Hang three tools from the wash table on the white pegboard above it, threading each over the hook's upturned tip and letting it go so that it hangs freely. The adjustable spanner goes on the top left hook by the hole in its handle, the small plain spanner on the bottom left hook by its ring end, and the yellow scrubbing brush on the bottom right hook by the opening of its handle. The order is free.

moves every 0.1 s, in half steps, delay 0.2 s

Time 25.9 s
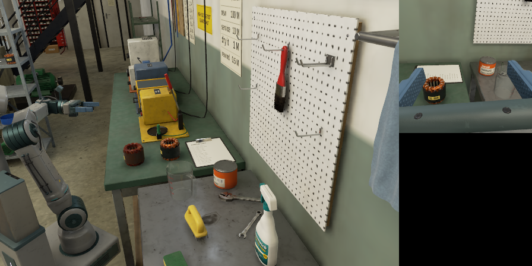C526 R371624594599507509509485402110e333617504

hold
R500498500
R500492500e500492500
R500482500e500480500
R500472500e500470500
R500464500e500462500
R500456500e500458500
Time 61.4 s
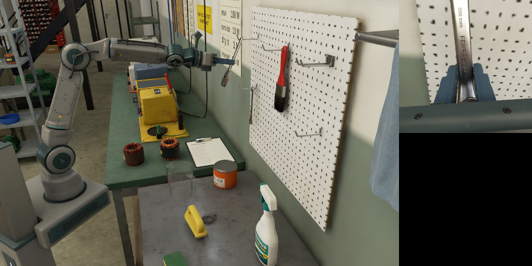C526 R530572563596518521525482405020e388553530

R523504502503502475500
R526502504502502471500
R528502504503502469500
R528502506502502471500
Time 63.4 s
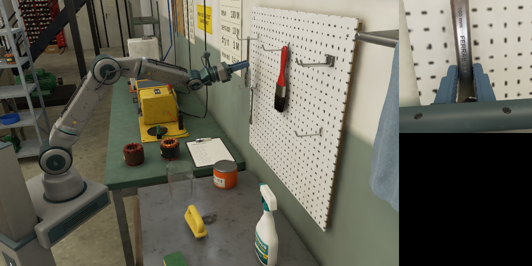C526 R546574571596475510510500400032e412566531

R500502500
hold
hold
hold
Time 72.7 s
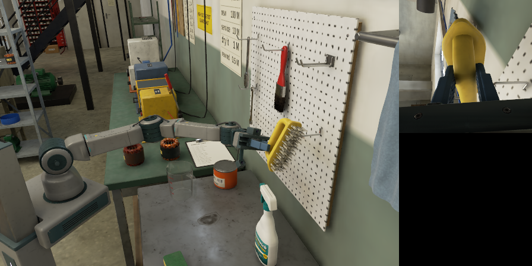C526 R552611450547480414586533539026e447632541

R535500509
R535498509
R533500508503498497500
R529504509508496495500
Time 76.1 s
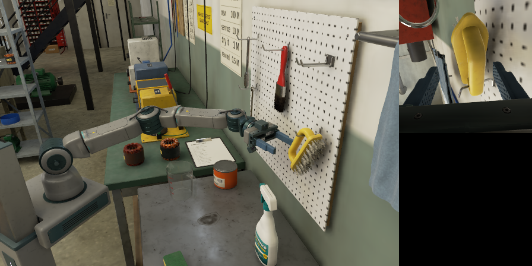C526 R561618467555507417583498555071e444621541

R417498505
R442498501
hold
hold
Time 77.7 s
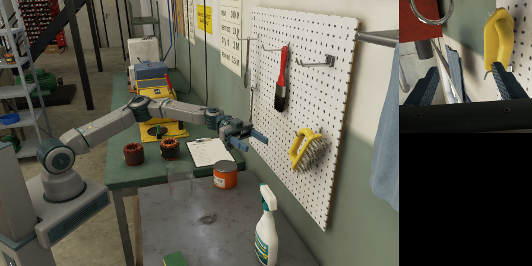C526 R542618470555507416584498555071e433616561

hold
hold
hold
hold
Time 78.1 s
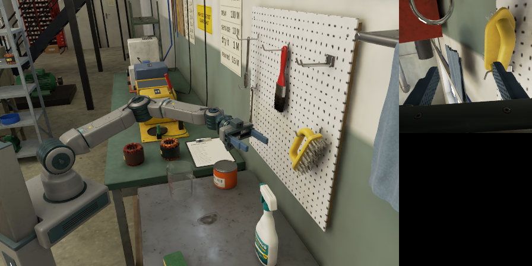C526 R542618470555507416584498555071e433616561

hold
hold
hold
hold
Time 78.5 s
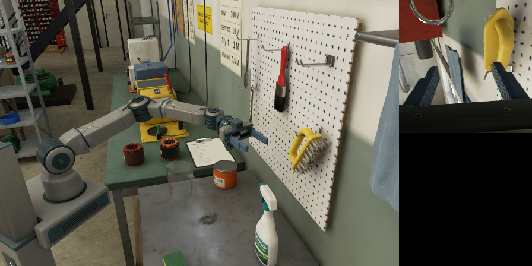C526 R542618470555506416584498555071e433616561

hold
hold
hold
hold
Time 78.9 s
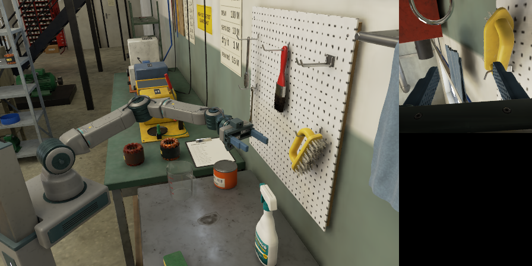C526 R542618470555507416584498555071e433616561

hold
hold
hold
hold
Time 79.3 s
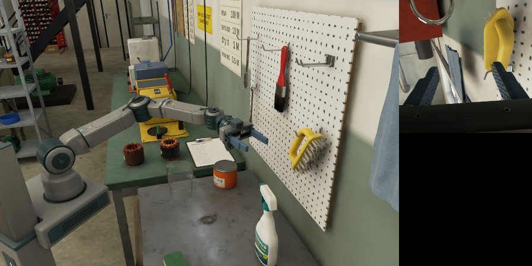C526 R542618470555507416584498555071e433616561

done
